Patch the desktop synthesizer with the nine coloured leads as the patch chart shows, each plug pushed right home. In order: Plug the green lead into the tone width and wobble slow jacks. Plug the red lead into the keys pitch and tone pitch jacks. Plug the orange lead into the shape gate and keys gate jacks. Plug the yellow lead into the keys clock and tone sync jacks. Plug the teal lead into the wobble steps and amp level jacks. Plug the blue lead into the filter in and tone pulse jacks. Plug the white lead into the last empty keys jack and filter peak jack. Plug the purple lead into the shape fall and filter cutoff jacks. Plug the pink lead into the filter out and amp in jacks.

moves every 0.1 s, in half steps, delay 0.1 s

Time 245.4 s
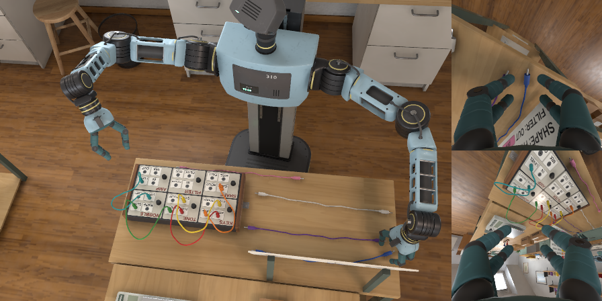C561 R398771403534578447584499554046t519469631i519531631m481531631r481469631e388763500 L608835341488599495537500407033t519523632i519474632m481470631r481530631e619769420

Lt500494499i500504499
Lt500494499i500504499
Lt500494499i500504499
Lt500494499
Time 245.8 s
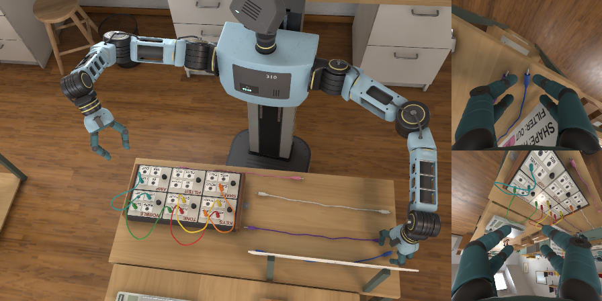C561 R398771403534578447584499554046t519469631i519531631m481531631r481469631e388763500 L608835341488599495537500407021t519516632i519479632m481470631r481530631e619769420

Lt500494499i500503500
Lt500494499i500503500
Li500503500
L500506503500504500500t500496501i500505500m500505500r500495500
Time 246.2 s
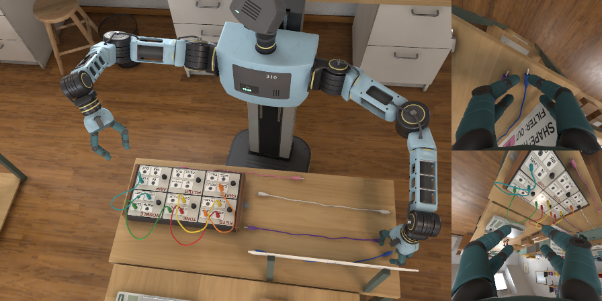C561 R398771403534578447584499554046t519469631i519531631m481531631r481469631e388763500 L608835341488599495537500407009t519507630i519483631m481470631r481530631e619769420

L502520504500512500500i500505500
L503530506500514500500i500505500m500505500
L503534506i500505500m500505500r500495500
L502530504i500505500m500505500r500495500
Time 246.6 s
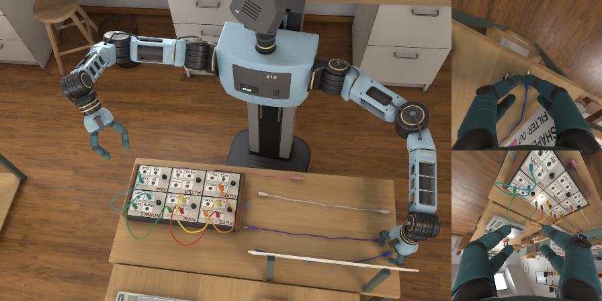C561 R398771403534578447584499554046t519469631i519531631m481531631r481469631e388763500 L608838341488599496532500405000t519504631i519488631m481474631r481526631e619770419

L500524503i500505500m500505500
L500516500i500506500m500505500r500496500
Lm500505500r500496500
Li500505499m500505500r500496500
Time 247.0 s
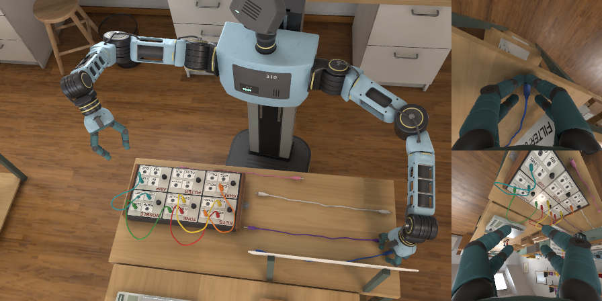C561 R398771403534578447584499554046t519469631i519531631m481531631r481469631e388763500 L608842342488599496531500405000t519505632i519491632m481479631r481521631e618771419

Lm500505500r500496500
Lm500505500r500496500
Lm500505500r500496500
Lm500505500r500496500
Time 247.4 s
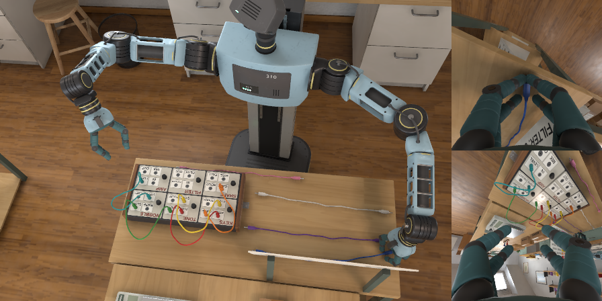C561 R398771403534578447584499554046t519469631i519531631m481531631r481469631e388763499 L608842341488599496531500405000t519505632i519492632m481485631r481517631e618771418

Lm500505500r500496500
Lm500505500r500496500
Lm500505500r500496500
Lt500497498i500505498m500502499r500499499
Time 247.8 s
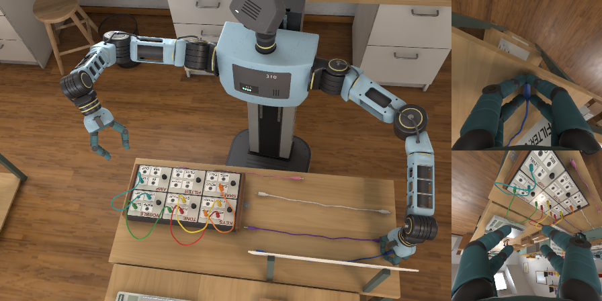C561 R398771403534578447584499554046t519469631i519531631m481531631r481469631e388763499 L608842341488599496531500405000t519505632i519492632m481490631r481512631e618771418

Lt500493497i500510496m500506497r500494497
R506498500 L502498504t500491496i500513494m500510495r500491496
R524502492500496500500 L504482504i500509496m500509496
R546506479500494500500 L503462506i500511495m500509496r500491497
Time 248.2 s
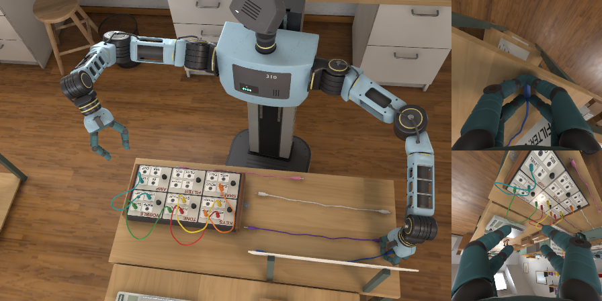C561 R398771403534578447584499554046t519469631i519531631m481531631r481469631e388763499 L608842341488599496531500405000t519503631i519495631m481492631r481511630e618771419

R575510465499488499500 L493438507499500501500t499492496i500512494m500511495r500490496
R598512454499486499500 L478422510497498506500t499491495i500514492m500512494r500489495
R615516448499482499500 L454410512496498510500
R625518443497480497500e511468443 L431404516496498513500i500515492e509470517
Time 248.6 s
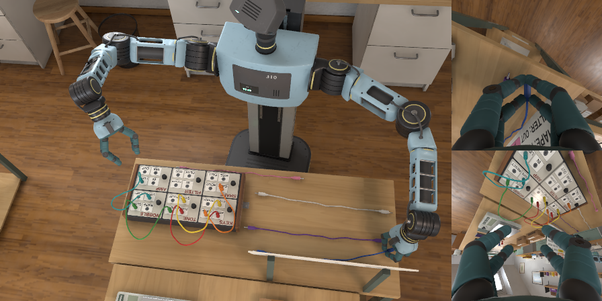C561 R410773397538578450581499559046t519469631i519531631m481531631r481469631e389760494 L607832342487599495532500405000t519504631i519493632m481492631r481511630e621768422

R627518440497480497500e517464437 L413398518495498517500t500491496
R629518439497480497500 L406396520495498517500
R629518439497480497500 L402396522494498519500
R632518439497480497500 L402394522494498519500
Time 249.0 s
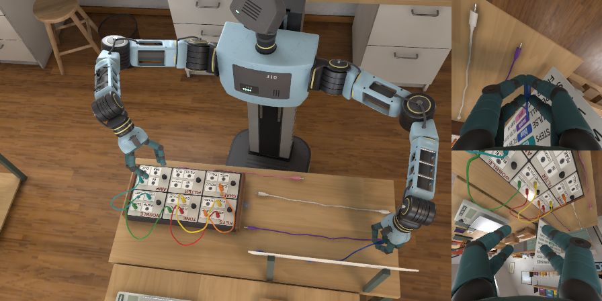C561 R428775388543577453574499567046t519469631i519531631m481531631r481469631e391756486 L595818344480598492533499406000t519504631i519493631m481492630r481510630e622765424

R632520439497480497500e538474413 L402396522495498520500
R632520439497482497500e547474410 L400394520495498520500
R632518439497480497500e554478408 L400396520495498520500
R630518437497482497500e561486407 L400394520494498519500
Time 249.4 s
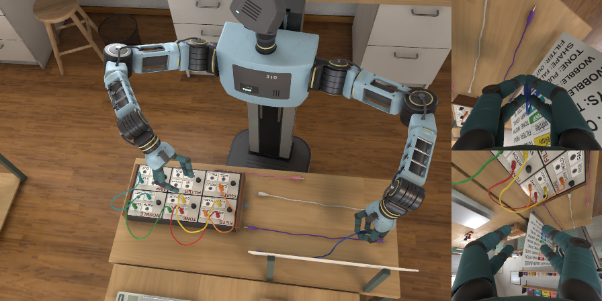C561 R450779378549577458566499575046t519469631i519531631m481531631r481469631e397751472 L579801347470595488534499406000t519504631i519493631m481492630r481510630e622761425

R630518437496480496500e568494405 L402394522492500520500
R630520437494480497500e575500406 L402396522492500520500
R627524440494482497500e581508408 L402396522494498522500
R623534442496482499500e585518412 L400396520495498520500
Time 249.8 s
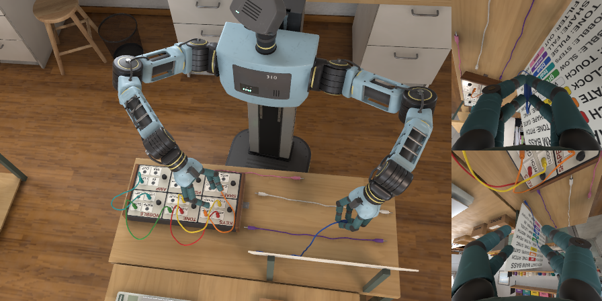C561 R474782366555576464556499583046t519469631i519531631m481531631r481469631e411749452 L561782350460590483536499407000t519504631i519493631m481492630r481510630e618755423

R611546449497484497500e580526424 L400396520494498519500
R594556456497486497500 L400396520494498519500
R573556467497490497500 L402396522494498519500
R554546476 L401396523494498519500
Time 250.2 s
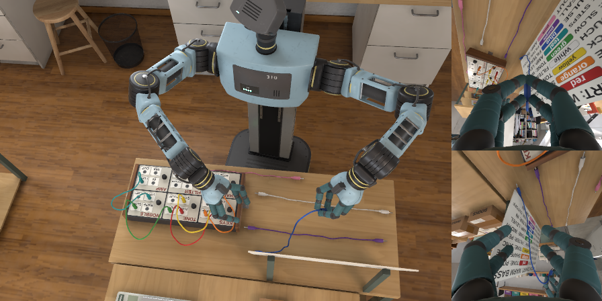C561 R492790357558575469548499588046t519469631i519531631m481531631r481469631e423754441 L545765353451585480537499407000t519504631i519493631m481492630r481510630e612748420

R531528487 L402394522492498520500e450452490
R514514497497498500500 L403394523492498520500
L415390520492498517500
R500500503 L427386518495498514500
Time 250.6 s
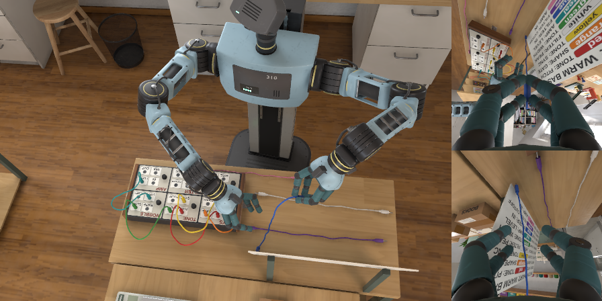C561 R497795355559575470546500589046t519469631i519531631m481531631r481469631e426756438 L529748355443578476538500408000t519504631i519493631m481492630r481510630e603740419

L448380512496500510500
L465378509496500507500
L480386507
L492398506
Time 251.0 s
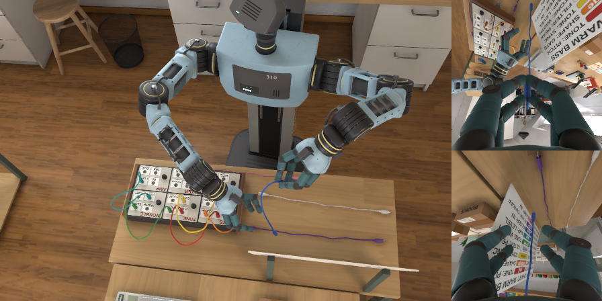C561 R498795355559575469546500589046t519469631i519531631m481531631r481469631e427756438 L520728357439575475538500408000t519504631i519493631m481492630r481510630e591732419

L497418506
L500438503
L500462503
hold
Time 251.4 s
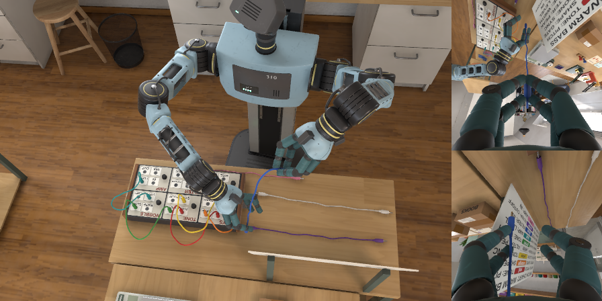C561 R497795355559575469546500589046t519469631i519531631m481531631r481469631e427756438 L520716357438574475538500408000t519504631i519493631m481492630r481510630e581727420

hold
hold
hold
hold
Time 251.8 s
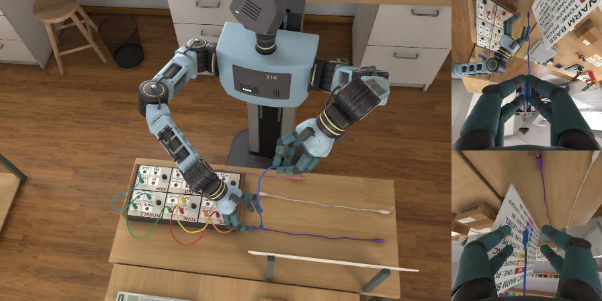C561 R497795355559575469546500589046t519469631i519531631m481531631r481469631e427756438 L520714357438574474538500408000t519504631i519493631m481492630r481510630e578726420

hold
L499500504
hold
L497500506
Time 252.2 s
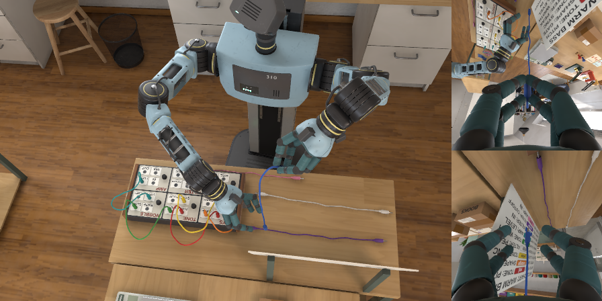C561 R497795355559575469546500589046t519469631i519531631m481531631r481469631e427756438 L520714357438574474539500408000t519504631i519493631m481492630r481510630e579726420

hold
hold
hold
hold
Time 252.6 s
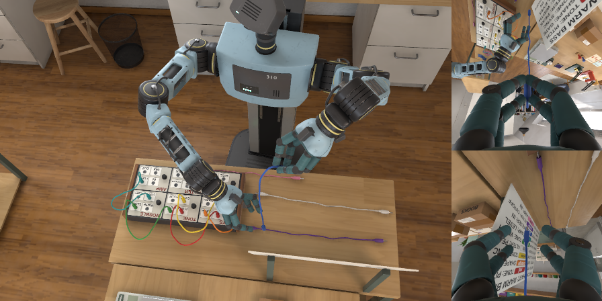C561 R497795355559575469546500589046t519469631i519531631m481531631r481469631e427756438 L519714357438574474539500408000t519504631i519493631m481492630r481510630e579726420

hold
hold
hold
hold
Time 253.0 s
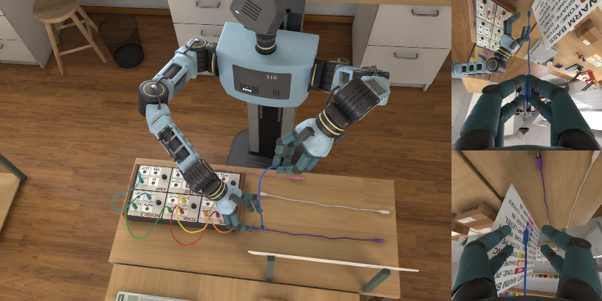C561 R497795355559575469546500589046t519469631i519531631m481531631r481469631e427756438 L519714357438574474539500408000t519504631i519493631m481492630r481510630e579726420

hold
hold
hold
hold
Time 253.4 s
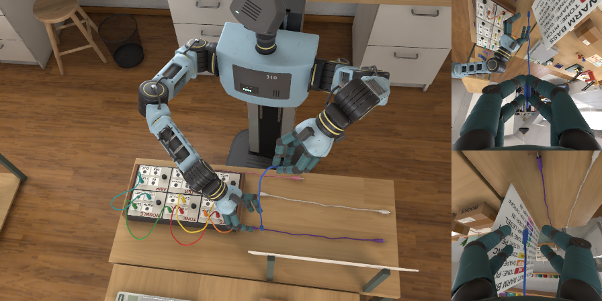C561 R497795355559575469546500589046t519469631i519531631m481531631r481469631e427756438 L519714357438574474539500408000t519504631i519493631m481492630r481510630e579726420

hold
hold
hold
hold
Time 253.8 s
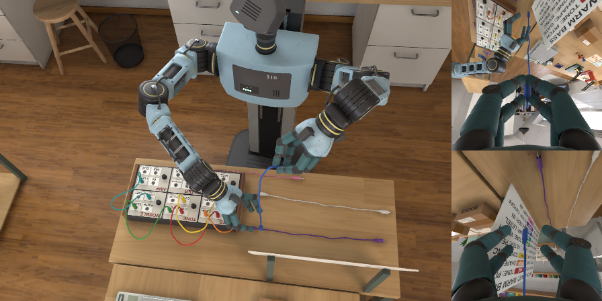C561 R497795355559575469546500589046t519469631i519531631m481531631r481469631e427756438 L519714357438574474539500408000t519504631i519493631m481492630r481510630e579726420

hold
R521494489t500510500i500490500m500490500r500510500
R541490475t500503499i500496499m500496499r500504499
R555486466500502497500t500506498i500490498m500490498r500510498 L502500504
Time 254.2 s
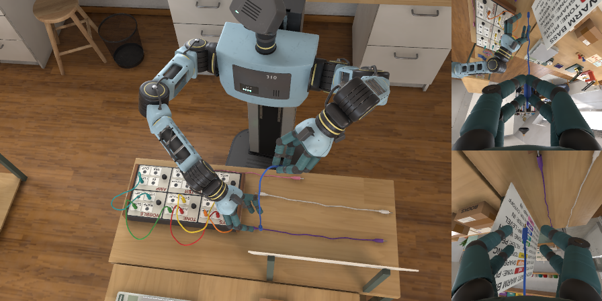C561 R499795354559575470546500589038t519473631i519527631m481527631r481473631e427756438 L519714357438574474539500408000t519504631i519493631m481492630r481510630e579726420

R555488466t500505500i500495500m500495500r500505500
R539490478t500504501
Rt500503501i500498501m500498501r500502501
R506496500t500502500i500497500m500497500r500503500
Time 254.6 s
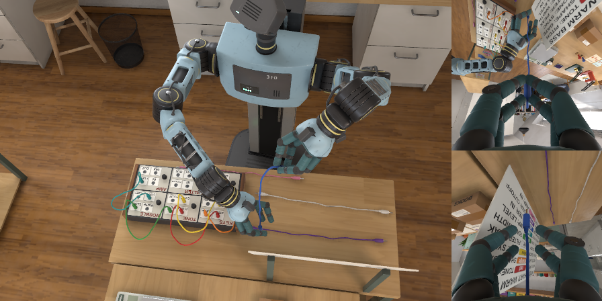C561 R507793348560574469546499589027t519478631i519521631m481521631r481479631e438758434 L520714357438574474539500408000t519504631i519493631m481492630r481510630e579727420

Rt500506498i500491498m500491498r500509498
Rt500501500i500499500m500499500r500501500
Ri500502500r500498500
Ri500504501m500504501r500496501
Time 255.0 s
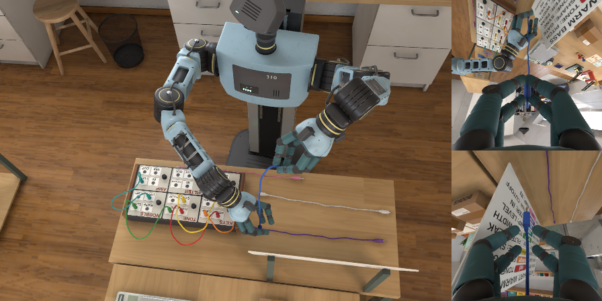C561 R507793348560574469546500589019t519481631i519517630m481517630r481483630e439758433 L519714357438574474539500408000t519504631i519493631m481492630r481510630e579727420

hold
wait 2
R496498504
hold
hold
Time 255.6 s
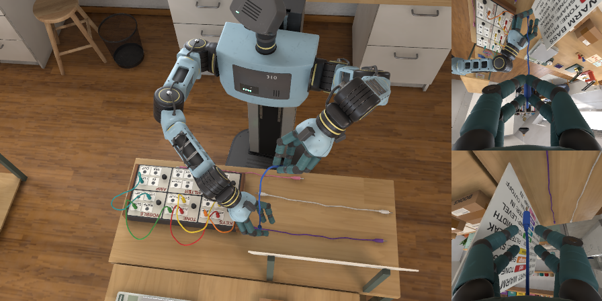C561 R507793348560574469546500589024t519480631i519520631m481520631r481480631e438758433 L520714357438574474539500408000t519504631i519493631m481492630r481510630e579727420

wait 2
R497502503499498501500t500505500i500495500m500495500r500505500
R496502504
R495502506t500505500i500495500r500505500
Rt500505500i500495500m500495500r500505500
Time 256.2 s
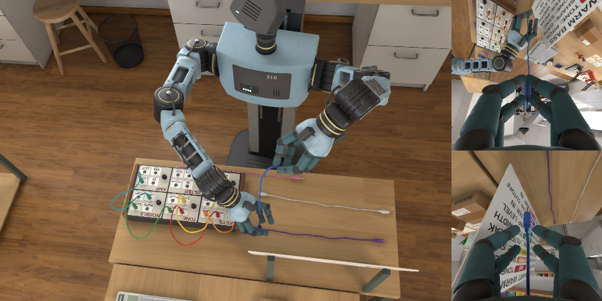C561 R507793348560574469546500589017t519483631i519517631m481517631r481483631e438758433 L520714357438574474539500408000t519504631i519493631m481492630r481510630e579727420

Rt500505500i500495500m500495500r500505500
Rt500505500i500495500m500495500r500505500
Rt500505500i500495500m500495500r500505500
R500500503t500505500i500495500m500495500r500505500
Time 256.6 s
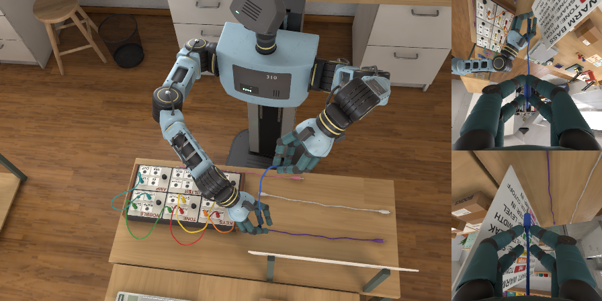C561 R506793349560574469546500589006t519489631i519512631m481512631r481489631e438758434 L519714357438574474539500408000t519504631i519493631m481492630r481510630e579727420

Rt500500499i500500499m500495500r500505500e508496497
Rt500500499i500500499m500495500r500505500
Rt500505498i500494497m500497498r500503498
Rt500508497i500488496m500493496r500507496
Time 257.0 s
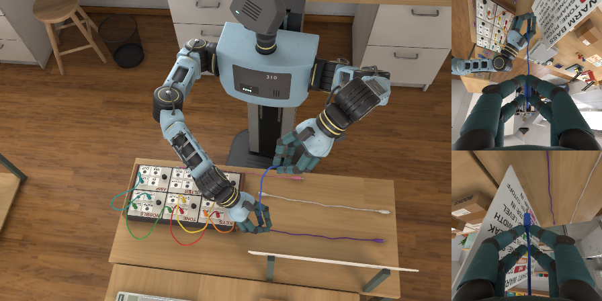C561 R506793349560574469546500589005t519490631i519511631m481507631r481493631e438757434 L520714357438574474539500408000t519504631i519493631m481492630r481510630e579727420

Rt500511496i500484494m500488493r500512493
Rr500511494
R486496509 L502500507
R468494520m500490495 L506502514
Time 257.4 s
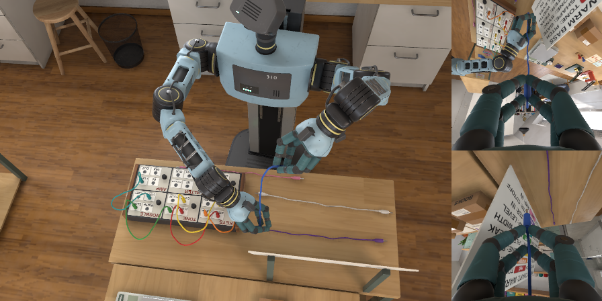C561 R507793349560574469546500589001t519492631i519510631m481506630r481494630e438757434 L520714357438574474539500408000t519504631i519493631m481492630r481510630e579727420

R443484532 L511508524500502500500
R420472546501502501500 L516518530500504500500
R406452553501502501500e419472551 L516534536500508500500
R401434558501504501500e422466556 L515548538500512500500
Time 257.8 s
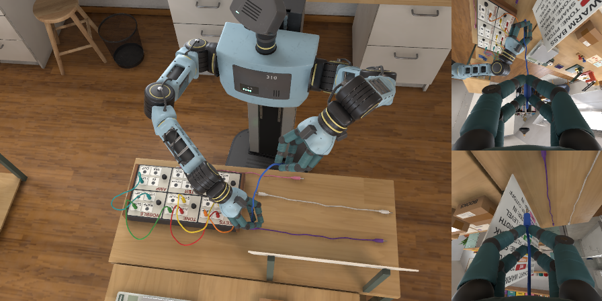C561 R499792352559574469546501589001t519492631i519510631m481506630r481494630e430756437 L521715360438574474538500407000t519504631i519493631m481492630r481510630e585727421

R405418557501504501500e432464560 L512560538500514500500
R411406557501504501500e443466556 L505570537501518501500
R419396553501504501500e457464553 L497578536503518500500
R426388552501506501500e470462548 L492584533503520500500i500515493
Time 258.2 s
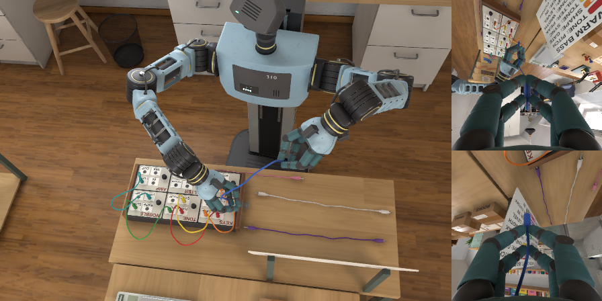C561 R484780361558574467549501587001t519492631i519510631m481506630r481494630e417750447 L523724365436574478532499405000t519504631i519493631m481492630r481510630e597733421

R433382550501506501500e479462543 L485588535501522499500
R439378550501506501500e490462537 L478590534500522500500
R444374549501506501500e500460533 L472592534500522500500e528534496
R451372548501506501500e508458527 L463594534500522500500
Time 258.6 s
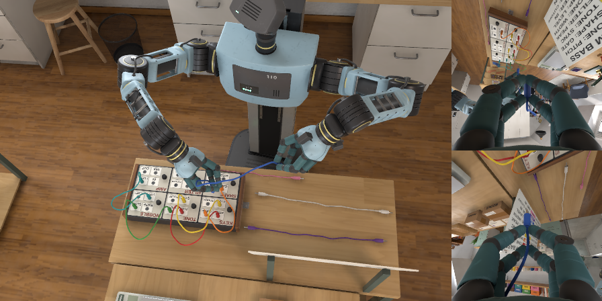C561 R472762369556575465552501585001t519492631i519510631m481506630r481494630e412744455 L521739370434574486521500402000t519504631i519493632m481492630r481510630e605740420

R457370547501506501500e518456522 L456596536501522499500
R460370547501508501500e526454516 L447598538501524499500
R464370548501508501500e535452513 L437598540500524500500
R468370550501508501500e544450508 L424596542501522501500
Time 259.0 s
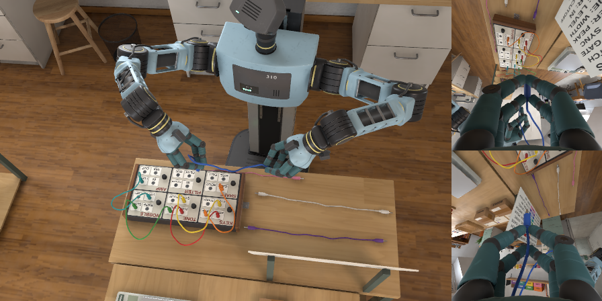C561 R464741376554575463555501583001t519492631i519510631m481506630r481494630e413737460 L514754376434574494508500400000t519504631i519493632m481492630r481510630e608745419

R475376551501506501500e553450505 L413592545501522501500
R481384550501506501500e558452501 L405586548500520500500
R485396549501506501500e559456500 L396576552500518500500
R489410547e559462500 L388566552500516500500
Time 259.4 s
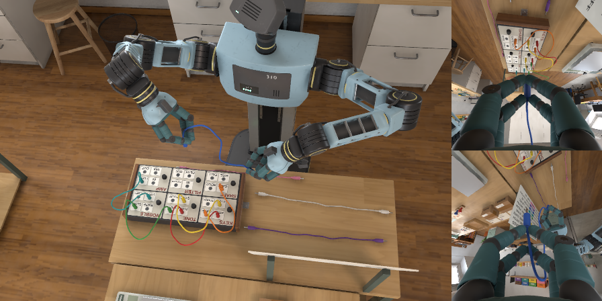C561 R459718384552576462559500581001t519492631i519510631m481506630r481494630e423727462 L498772384433575504495500400000t519504631i519493632m481492630r481510630e601748413

R492428544500504500500 L386552551499512501500
R495448541 L390538549499508501500
R497466536500502500500 L403524544
R500482530 L421512536
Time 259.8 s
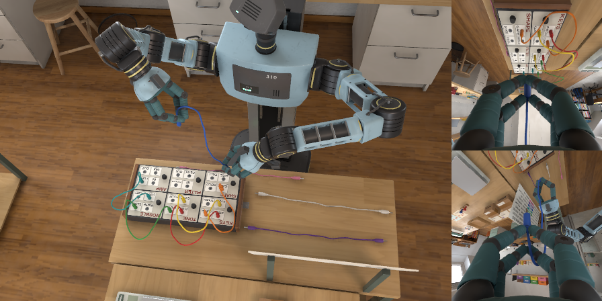C561 R457708390551576461560500580001t519492631i519510631m481506630r481494630e428723463 L482780391434575508488500401000t519504631i519493632m481492630r481510630e591747409

R500490521 L445504525501502501500
L470500516
hold
L497500503499500501500
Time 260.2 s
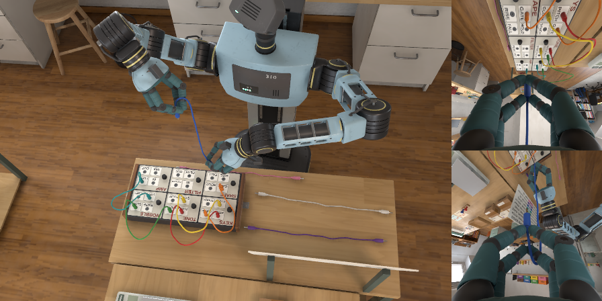C561 R457706394551576461561500579001t519492631i519510631m481506630r481494630e428722464 L471781396434575509487500401000t519504631i519493632m481492630r481511630e583745407

L501500501
hold
hold
hold
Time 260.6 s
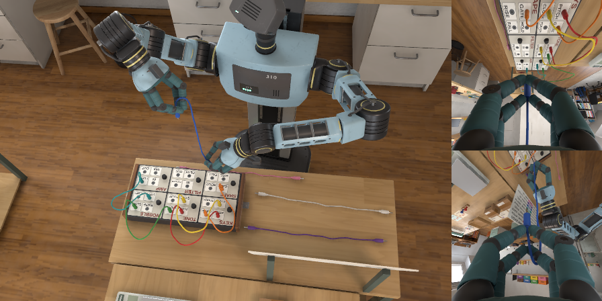C561 R457705394551576461561500579001t519492631i519510631m481506630r481494630e428722464 L471781396433574509487500401000t519504631i519493632m481492630r481511630e582745407

R504500504
L503498500
R504500504
hold
